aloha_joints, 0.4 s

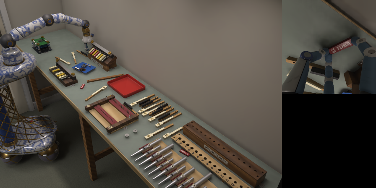R joints 0 68 -2 47 1 65 88, 696 -4 15, 0 -1 -100, 3 -100 1, 39, tips 0 -9 146, 56 33 148, -7 4 147. Torso joints 580. Base. Camera -274 -2200 1153, 47 67 -57, 81 -58 -2
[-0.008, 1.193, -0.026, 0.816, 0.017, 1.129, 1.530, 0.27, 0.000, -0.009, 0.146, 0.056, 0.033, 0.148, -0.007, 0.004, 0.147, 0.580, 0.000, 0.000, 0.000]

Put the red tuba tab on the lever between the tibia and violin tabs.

[-0.008, 1.155, -0.028, 0.826, 0.018, 1.156, 1.529, 0.17, 0.000, -0.006, 0.145, 0.047, 0.027, 0.149, -0.003, 0.005, 0.146, 0.580, 0.000, 0.000, 0.000]
